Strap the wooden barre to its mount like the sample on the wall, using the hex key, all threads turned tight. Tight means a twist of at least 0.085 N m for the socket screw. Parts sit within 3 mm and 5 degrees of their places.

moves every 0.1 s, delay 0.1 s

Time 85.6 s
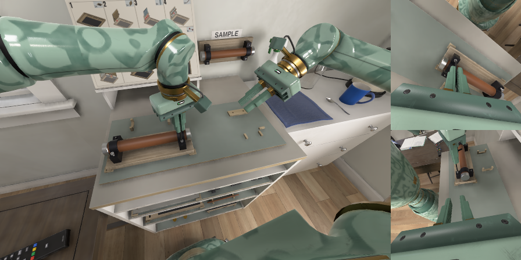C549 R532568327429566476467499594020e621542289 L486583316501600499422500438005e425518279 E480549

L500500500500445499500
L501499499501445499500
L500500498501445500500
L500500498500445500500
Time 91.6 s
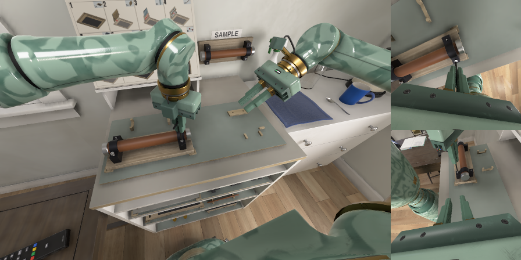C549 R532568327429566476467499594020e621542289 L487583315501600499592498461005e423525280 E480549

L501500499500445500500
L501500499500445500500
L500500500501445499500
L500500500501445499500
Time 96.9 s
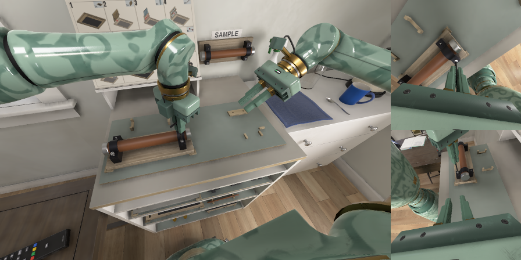C549 R532568327429566476467499594020e621542289 L487583315502600499582498443005e423523280 E480549

L500500499500461500500e498509501
L500499499500474500500
L500500500500480500500
L501500500501482500500
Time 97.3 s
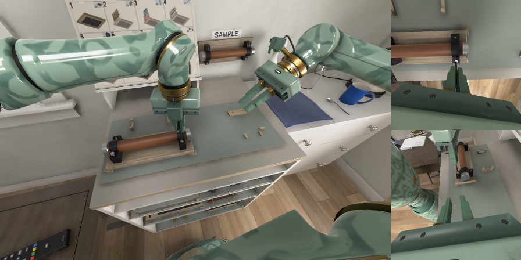C549 R532568327429566476467499594020e621542289 L487583315501600498600499500005e423526280 E480549

L500499499501482500500
L500499499500480500500
L500500499500467499500
L500500500500452499500
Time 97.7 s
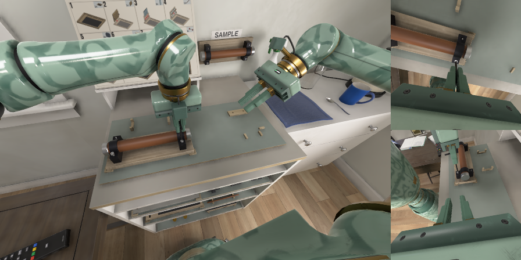C549 R532568327429566476467499594020e621542289 L487583315501600499596500529005e423527280 E480549

L500500500500446499500
L500500500500445500500
L501500500500445500500
L501501500500448500500
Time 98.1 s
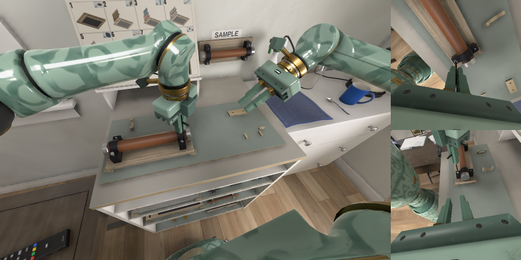C549 R532568327429566476467499594020e621542289 L487584316501600499548500588005e423531281 E480549

L500504499500461499500
L500506499500477499500
L500504499500496500500
L500502499500512501500
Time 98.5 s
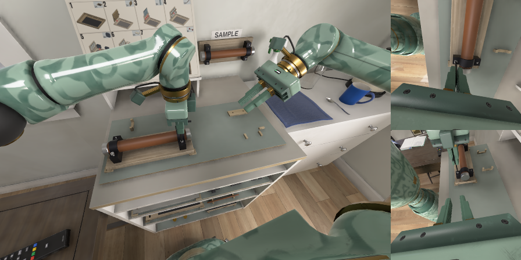C549 R532568327429566476467499594020e621542289 L487585316502600499491502600005e423535281 E480549

L500500499500530501500
L500500499500544501500
L499500499500549500500e498494499
L499500499500549500500
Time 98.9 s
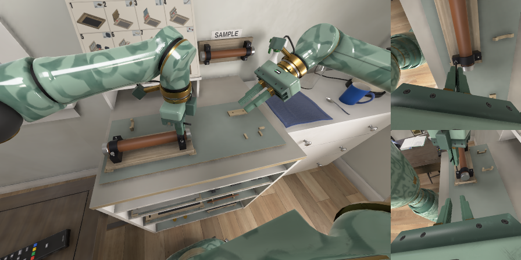C549 R532568327429566476467499594020e621542289 L487586316501600499531501595005e423533281 E480549

L499500499500550501500
L499500500500550501500
L499500500500549501500
L499500500500549501500
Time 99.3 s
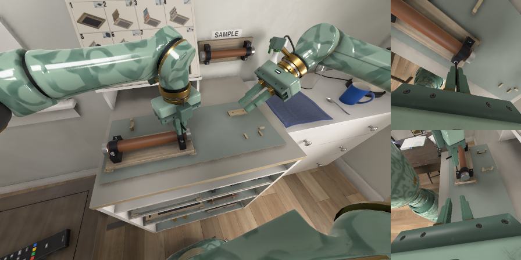C549 R532568327429566476467499594020e621542289 L487585315502600498588499548005e423529281 E480549

L499500500501550501500
L499500500501547501500
L499500500500536501500
L500500500500524501500
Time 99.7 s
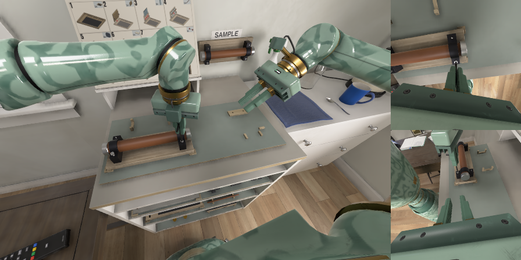C549 R532568327429566476467499594020e621542289 L487586315501600499597498476005e423525280 E480549

L500500500500517500500
L499500500501516500500e498502500
L499500500501516500500
L499500500500517500500
